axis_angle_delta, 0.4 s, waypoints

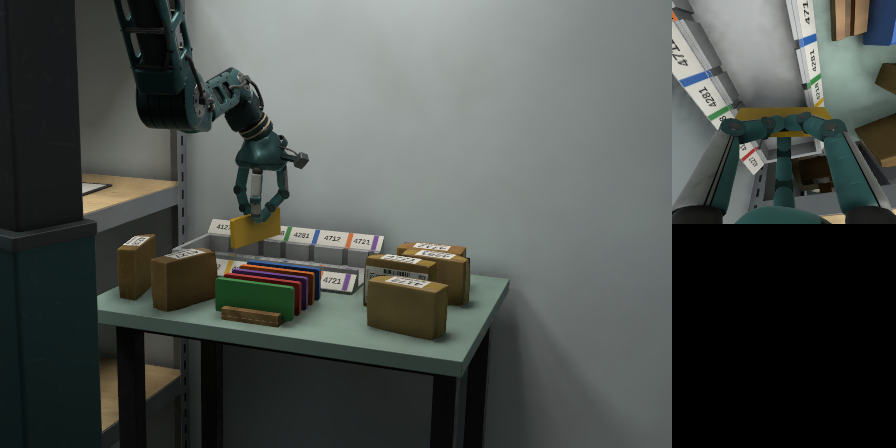R 527 154 108, 0 6 -100, -87 49 3, 5, tips 0 -8 149, 7 4 149, -15 8 152. Base. Camera -704 -906 455, 79 57 -22, 59 -81 2

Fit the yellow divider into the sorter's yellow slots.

position: 1.6 2.9 -0.8; rotation: 0.09 0.02 1.00 15.0; gripper: 0.0; thumb: 0.0 0.8 -0.4; index: -1.3 -0.7 -0.9; middle: 2.1 -1.1 -1.2
base: 0.0 0.0 0.0
